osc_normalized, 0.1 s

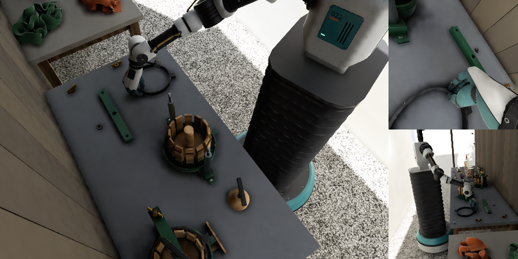R 306 -614 18, -22 -2 -97, 97 9 -22, 5, tips 15 37 125, 21 57 126, 4 56 126, -12 57 122, -28 58 110. Base. Camera 779 81 1104, -37 -31 -87, -62 78 -1

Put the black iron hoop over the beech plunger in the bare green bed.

[0.000, 0.000, 0.000, 0.000, 0.000, 0.000, 1.00, 0.000, 0.011, 0.000, 0.000, -0.012, 0.000, 0.000, -0.010, 0.000, 0.000, -0.011, 0.002, 0.000, -0.010, -0.003, 0.000, 0.000, 0.000]
